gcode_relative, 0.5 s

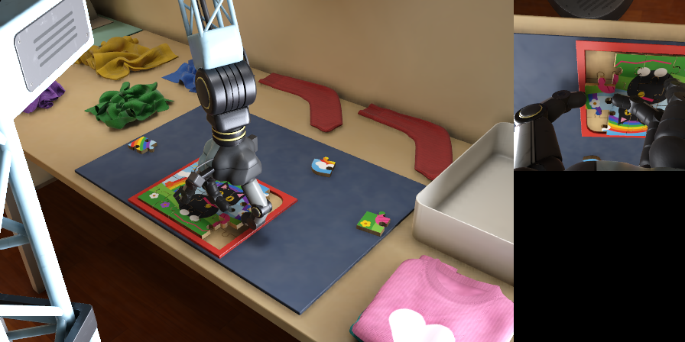R 452 -192 799, 1 1 -100, 53 85 1, 41, tips 0 -33 158, 30 113 166, 0 31 160, -30 113 166. Camera -423 -435 1520, 81 18 -56, 19 -98 -4

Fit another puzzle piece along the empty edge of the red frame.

G91 G1 X-1.0 Y-1.8 Z-5.7 A0.2 B-0.5 C0.0 S25.4
